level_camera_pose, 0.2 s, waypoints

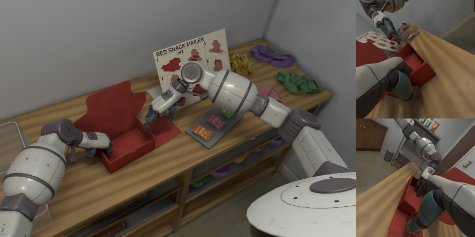R 7 921 783, -16 98 -7, -82 -18 -55, 59, tips 22 2 154, 22 109 155, 9 54 93. L -217 1011 665, -4 100 6, -83 0 -55, 3, tips 22 -52 151, 29 -76 153, 6 -75 154. Base. Camera 1034, 7 75 66, 100 -10 0
R502730446484598493418482445059t500500500i500500500m500500500 L446753416496600506417500445003t500500500i500500500m500500500 B500500500

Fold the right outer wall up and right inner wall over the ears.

R511735452486599491416483449052t500504499i501489489 L446754416495600505416499445000t500479491i500516494m500507497
